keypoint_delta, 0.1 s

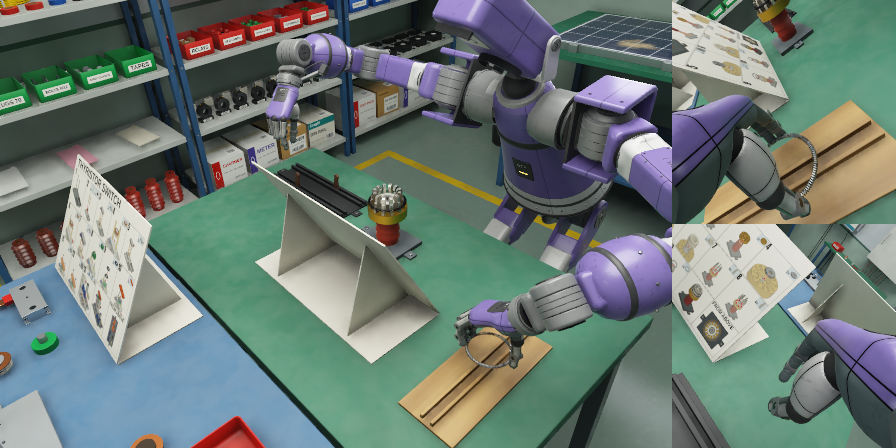R -163 592 1212, 1 100 0, -42 0 -91, 11, tips 15 29 124, 15 66 126, 7 44 74, -10 40 66. L 231 745 634, 0 100 0, 64 0 -76, 78, tips 16 -3 125, 21 -95 126, 4 -96 126, -13 -91 122. Base. Camera 794, -4 58 81, 100 7 0

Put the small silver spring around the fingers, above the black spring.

R500500500498500497502500505t500500500i500500500m500500500r500500499 L494450515492500511509500488t501480500i500512501m500507500r501504500
